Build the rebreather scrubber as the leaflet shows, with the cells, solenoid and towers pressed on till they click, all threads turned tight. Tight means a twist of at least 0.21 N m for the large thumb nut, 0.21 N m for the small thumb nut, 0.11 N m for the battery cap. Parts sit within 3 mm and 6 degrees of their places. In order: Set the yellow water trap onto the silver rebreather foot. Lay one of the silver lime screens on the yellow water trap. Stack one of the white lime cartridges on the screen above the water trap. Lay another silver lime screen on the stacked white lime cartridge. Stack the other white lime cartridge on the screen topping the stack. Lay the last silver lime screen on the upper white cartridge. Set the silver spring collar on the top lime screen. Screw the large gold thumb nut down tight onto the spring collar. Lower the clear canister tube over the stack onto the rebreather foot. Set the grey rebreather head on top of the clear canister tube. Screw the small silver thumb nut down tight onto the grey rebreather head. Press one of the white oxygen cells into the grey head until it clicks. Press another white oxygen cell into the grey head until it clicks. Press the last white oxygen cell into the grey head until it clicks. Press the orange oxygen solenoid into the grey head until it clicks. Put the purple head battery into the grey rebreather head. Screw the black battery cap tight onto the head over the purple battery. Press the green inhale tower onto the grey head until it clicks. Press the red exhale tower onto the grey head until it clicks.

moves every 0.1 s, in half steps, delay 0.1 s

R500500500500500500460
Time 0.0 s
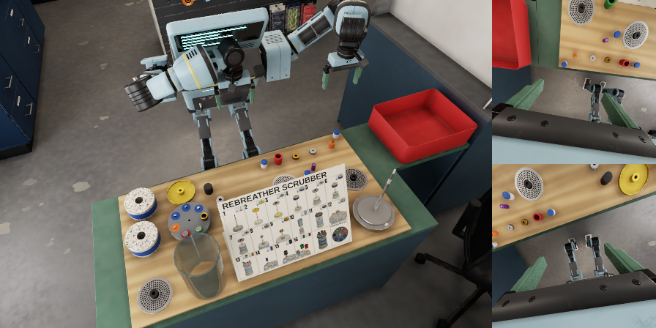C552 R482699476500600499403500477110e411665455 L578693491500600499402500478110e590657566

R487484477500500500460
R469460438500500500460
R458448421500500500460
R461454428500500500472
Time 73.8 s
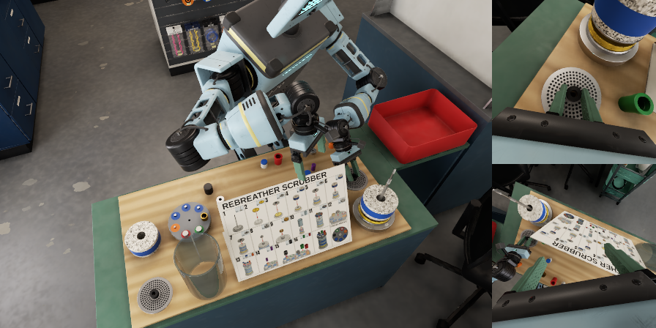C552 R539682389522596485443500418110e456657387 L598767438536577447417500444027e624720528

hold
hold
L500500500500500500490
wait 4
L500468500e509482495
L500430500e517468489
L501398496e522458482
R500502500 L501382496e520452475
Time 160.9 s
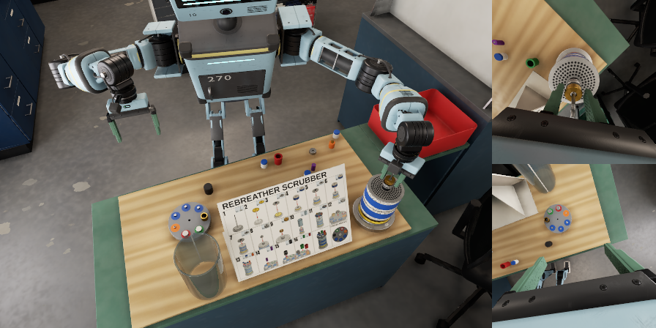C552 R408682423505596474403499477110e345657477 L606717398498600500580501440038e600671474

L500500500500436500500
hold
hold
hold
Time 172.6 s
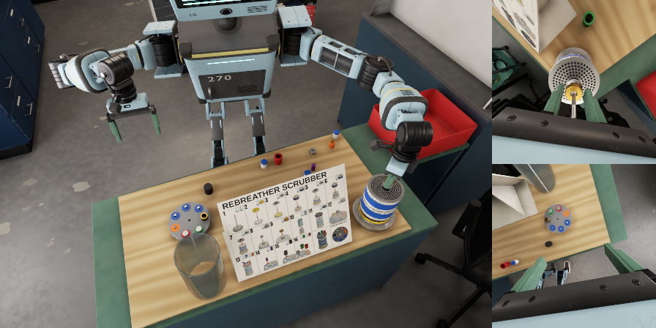C552 R408682423505596474403499477110e345657477 L606717398498600499547501588037e600669475

L500502502502392500500
L500500500502390500500
L500500500502390500500e498496498
L500500500500390500500
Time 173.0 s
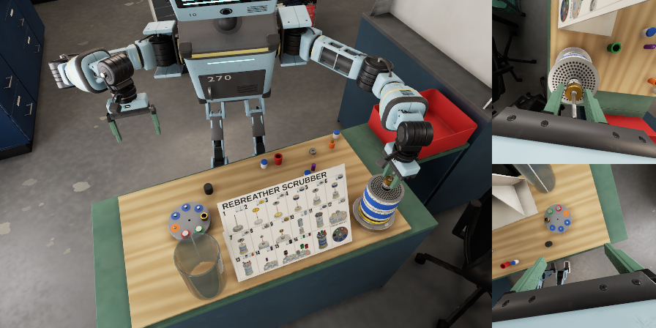C552 R408682423505596474403499477110e345657477 L606718398498600500458499591037e600670475

L502498500500390498500
L500500500502392498500
L498500500502392500500
L500500500500390500500e502498502
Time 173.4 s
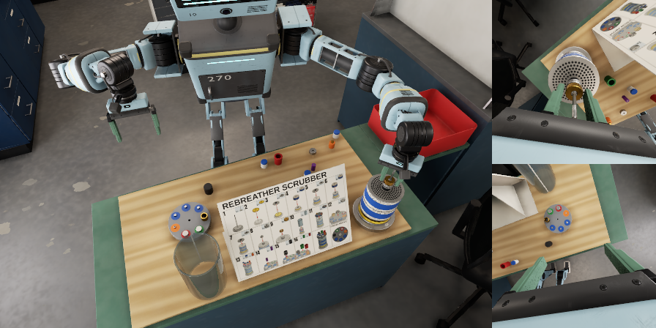C552 R408682423505596474403499477110e345657477 L606717398498600500408499540037e600670474

L502500500500390500500
L500500500500392500500
L498500500500390500500
L500500500502390500500e498498498
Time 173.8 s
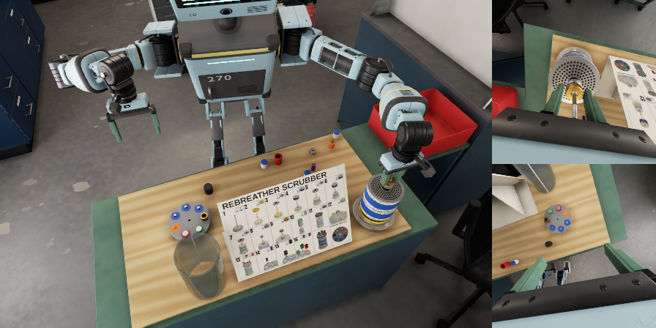C552 R408682423505596474403499477110e345657477 L606717398498600499413498450037e600671475

L502500500502390500500
L500500500500390498500
L500502500500392498500
L500500500500390500500e502498502
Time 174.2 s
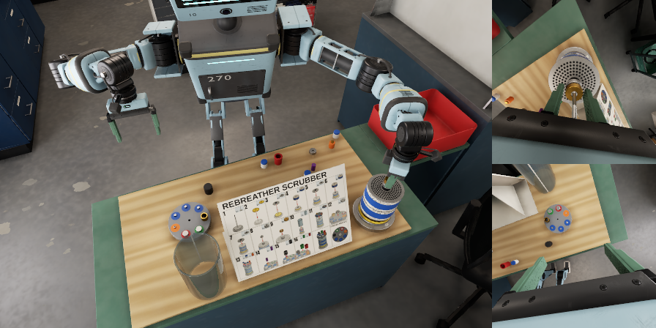C552 R408682423505596474403499477110e345657477 L606717398499600500468499405037e600671474

L500500500500390500500
L500498500500390500500
L500500500500392500500
L500500500500392500500
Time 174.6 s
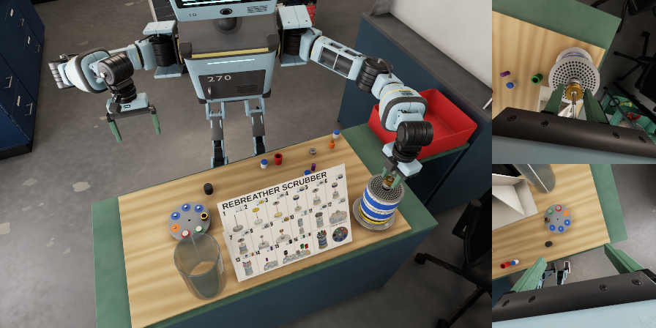C552 R408682423505596474403499477110e345657477 L606717398498600500557501418037e600672475

L500500500502392500500e498500500
L500500500502398500500
L500500500500436498500
L500502500500478498500
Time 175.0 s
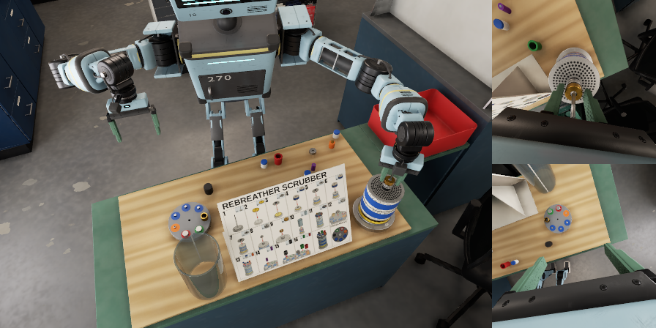C552 R408682423505596474403499477110e345657477 L606717398498600500596501472037e600672474

L500500500500496500500
hold
L500500500500508500487
L500500500500546500500
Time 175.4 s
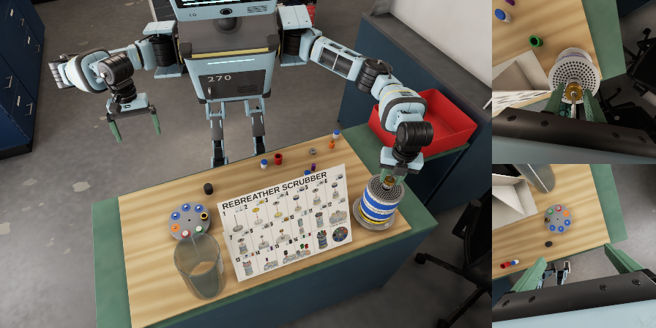C552 R408682423505596474403499477110e345657477 L606717398498600500596501471030e600672474

L500500500500586500500e502492504
L500500500500606502500
L500500500500610502492
L500500500498610500500
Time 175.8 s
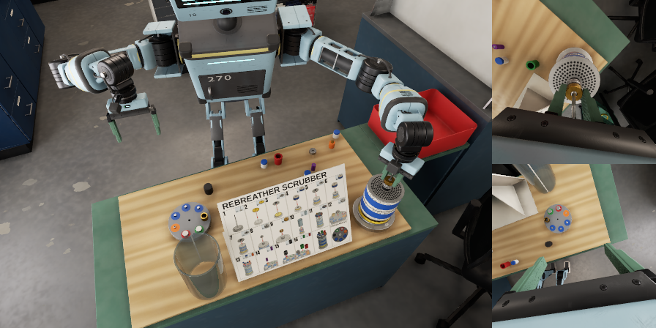C552 R408682423505596474403499477110e345657477 L606717398498600500561501421029e600671474

L500500500498610500500
L500500500500610502500
L500500502500610502500e502492502
L500500502500610500500
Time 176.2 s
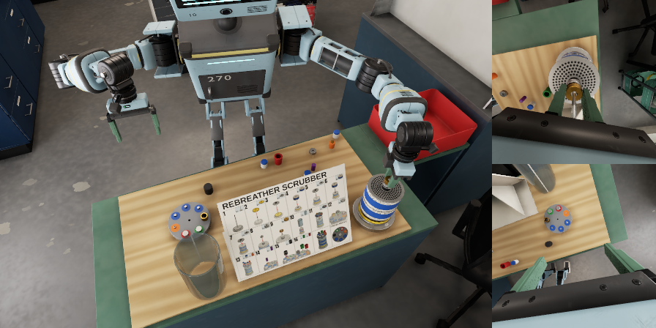C552 R408682423505596474403499477110e345657477 L606717398498600500473499404029e600671474

L500500502500610500500
L500500502500608500500
L500500502500610502500
L500500502500610502500e502494502
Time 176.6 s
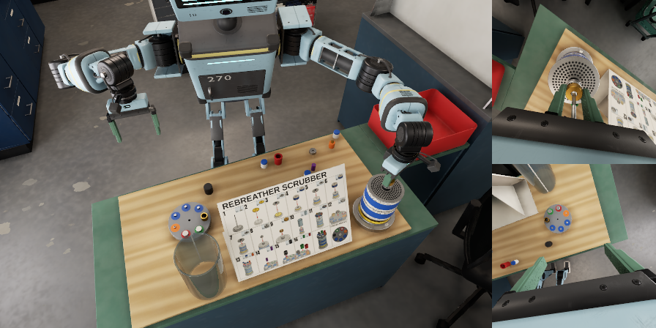C552 R408682423505596474403499477110e345657477 L606717398499600500411499455029e600671474

L500500502500608502500
L500500502500608502500
L500500502500610502500
L500500502500610502500
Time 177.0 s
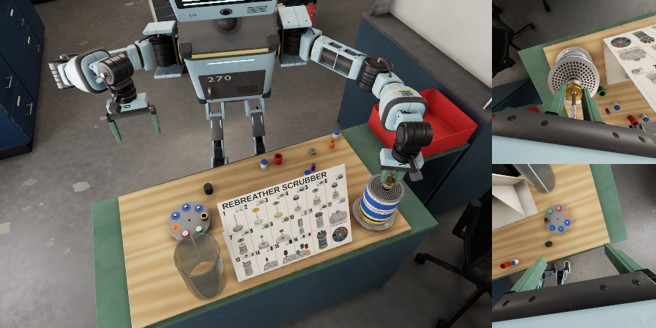C552 R408682423505596474403499477110e345657477 L606717398499600500406499535029e600670474

L500500502500610502500e502494504
L500500502500610502500
L500500502500608502500
L500500502500610500500
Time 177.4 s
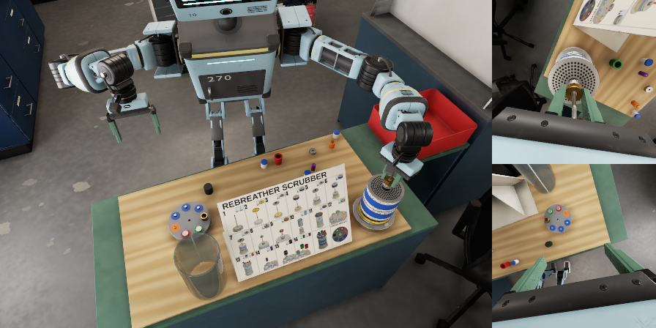C552 R408682423505596474403499477110e345657477 L606717398498600500462500592029e600670475

L500500502500610500500
L500500502500610500500e500496498
L500500502500610500500
L500500502500608502500
